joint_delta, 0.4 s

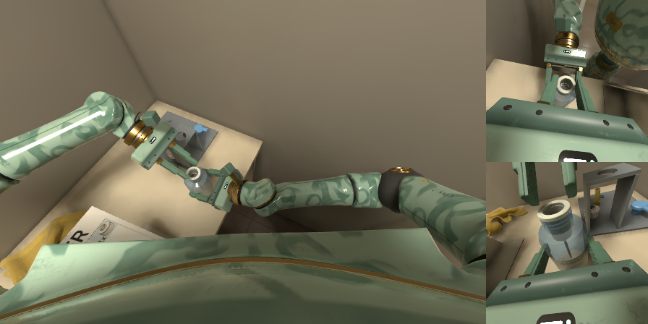R joints 43 24 -96 106 -15 -29 72, 324 118 63, 36 86 -37, 92 -39 0, 68. L joints 48 53 -63 108 138 -84 -56, 330 130 152, -38 -71 -60, -88 48 -1, 33. Torso joints 388. Base. Camera 113 -2 586, 47 -2 -88, -4 -100 0

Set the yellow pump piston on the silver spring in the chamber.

R500500500499500501500494 L608493479449454388554500 B500500500
